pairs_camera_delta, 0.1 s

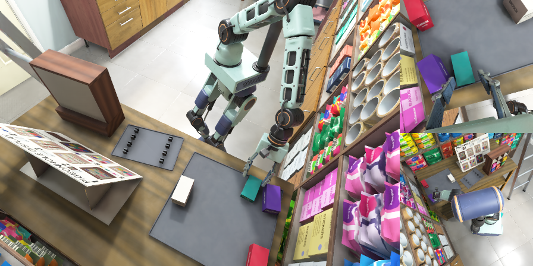R 222 173 816, -24 80 56, -87 -43 24, 67. Base. Camera 1656, 7 -57 -82

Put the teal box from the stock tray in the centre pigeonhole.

position x=+7 y=+2 z=-2 rotation rx=-0.1 ry=+0.0 rz=+0.0
